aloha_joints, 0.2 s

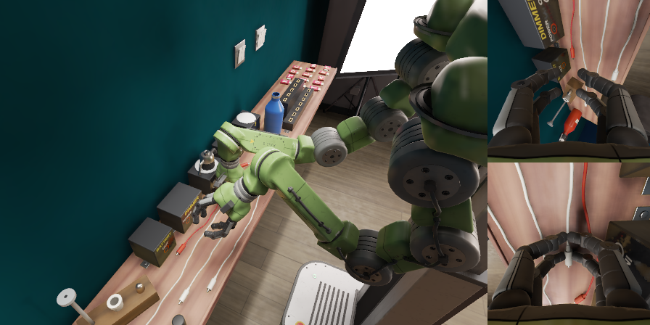R joints -29 19 23 63 130 134 160, 519 41 11, 0 -1 -100, 100 -1 0, 0, tips 18 -8 143, 18 5 142, -18 11 144, -18 -12 144. L joints -1 -29 45 114 124 117 129, 476 264 150, 55 28 -78, -83 20 -52, 25, tips 18 21 147, 18 -20 147, -18 -21 147, -18 21 147. Torso joints 739. Base. Camera 214 621 766, 30 -67 -68, -91 -42 2
[-0.023, -0.510, 0.791, 1.992, 2.157, 2.035, 2.246, 0.20, 0.018, 0.021, 0.147, 0.018, -0.020, 0.147, -0.018, -0.021, 0.147, -0.018, 0.021, 0.147, -0.499, 0.337, 0.405, 1.098, 2.273, 2.335, 2.785, 0.00, 0.018, -0.008, 0.143, 0.018, 0.005, 0.142, -0.018, 0.011, 0.144, -0.018, -0.012, 0.144, 0.739, 0.000, 0.000, 0.000]

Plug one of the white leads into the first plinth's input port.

[-0.023, -0.510, 0.793, 1.992, 2.156, 2.037, 2.245, 0.20, 0.018, 0.021, 0.146, 0.018, -0.020, 0.147, -0.018, -0.021, 0.147, -0.018, 0.021, 0.147, -0.498, 0.335, 0.397, 1.099, 2.283, 2.323, 2.792, 0.00, 0.018, 0.010, 0.132, 0.018, -0.020, 0.125, -0.018, -0.021, 0.125, -0.018, 0.021, 0.125, 0.739, 0.000, 0.000, 0.000]
